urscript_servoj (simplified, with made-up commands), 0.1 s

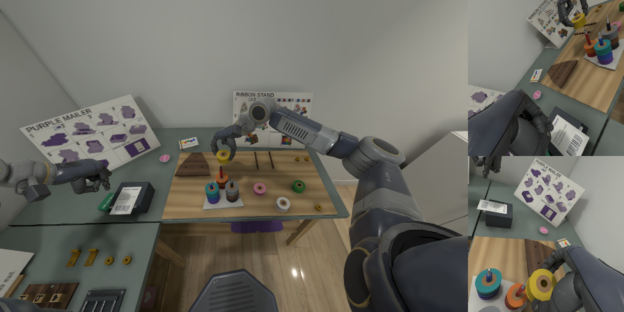R joints 34 81 -80 83 91 -62 0, 531 -34 199, -16 13 -98, 65 76 0, 47, tips 15 15 124, 24 77 125, 6 77 125, -10 41 59, -21 40 53. L joints 78 57 -53 103 77 -95 -26, 433 350 211, 0 -1 -100, -82 57 -1, 0, tips 21 -44 80, 18 -48 124, 6 -44 75, -10 -40 66, -23 -38 59. Torso joints 580. Base. Camera 112 -11 640, 67 -10 -73, -15 -99 0
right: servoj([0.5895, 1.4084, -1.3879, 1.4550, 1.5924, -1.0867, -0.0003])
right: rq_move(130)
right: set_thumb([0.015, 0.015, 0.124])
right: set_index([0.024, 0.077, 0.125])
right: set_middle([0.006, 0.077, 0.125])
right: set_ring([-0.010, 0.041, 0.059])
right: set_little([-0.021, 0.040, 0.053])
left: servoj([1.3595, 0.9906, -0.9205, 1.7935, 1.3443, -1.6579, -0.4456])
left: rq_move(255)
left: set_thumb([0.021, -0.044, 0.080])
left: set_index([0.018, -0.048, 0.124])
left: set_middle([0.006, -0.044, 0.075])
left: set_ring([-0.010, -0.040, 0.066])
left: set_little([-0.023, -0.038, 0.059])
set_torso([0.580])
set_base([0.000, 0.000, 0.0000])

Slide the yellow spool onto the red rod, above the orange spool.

right: servoj([0.5872, 1.4011, -1.4024, 1.5218, 1.5550, -1.0725, 0.0766])
right: rq_move(169)
right: set_thumb([0.015, 0.027, 0.122])
right: set_index([0.023, 0.070, 0.125])
right: set_middle([0.006, 0.070, 0.124])
right: set_ring([-0.010, 0.041, 0.057])
right: set_little([-0.021, 0.041, 0.052])
left: servoj([1.3575, 0.9915, -0.9208, 1.7923, 1.3435, -1.6573, -0.4448])
left: set_index([0.018, -0.048, 0.125])
left: set_ring([-0.010, -0.041, 0.066])
set_base([0.000, 0.000, -0.0004])
